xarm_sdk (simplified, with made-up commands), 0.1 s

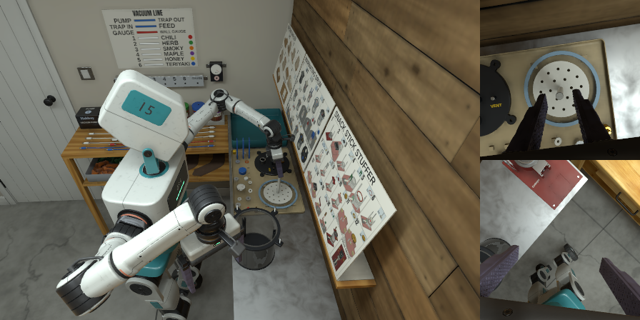R 359 -338 1295, 0 0 -100, -72 -70 0, 128. L 513 349 1021, 20 4 -98, 20 -98 0, 40. Base. Camera 481 -702 1997, -11 75 -66, 99 15 -1
right.set_servo_cartesian([358.8, -337.7, 1294.7, 180.0, -0.1, -45.8])
right.set_gripper_position(850)
left.set_servo_cartesian([513.2, 349.5, 1020.9, 179.8, -11.7, 11.4])
left.set_gripper_position(268)
base.move(0.0, 0.0, 0.0)

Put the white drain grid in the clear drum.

right.set_servo_cartesian([359.1, -337.7, 1294.5, 180.0, -0.1, -45.9])
left.set_servo_cartesian([514.5, 352.1, 1019.9, 180.0, -12.1, 11.4])
